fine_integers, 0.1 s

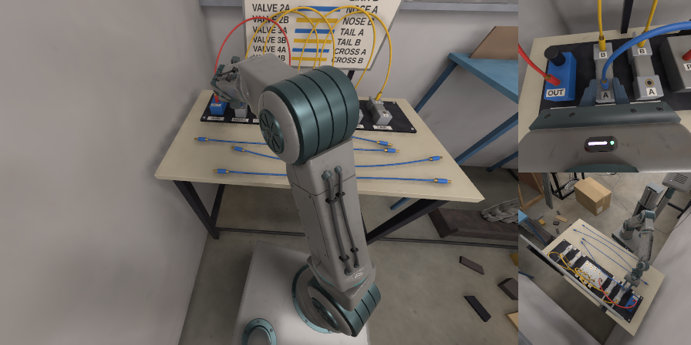R 614 398 75, 73 11 -67, 15 -99 0, 28. Base. Camera -4 168 454, 59 14 -79, 24 -97 0
61389,39837,7481,-28089,-2131,-12447,2848,0,0,0

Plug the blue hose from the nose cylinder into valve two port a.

60108,39646,8663,-28102,-2132,-12442,2848,0,1,-1
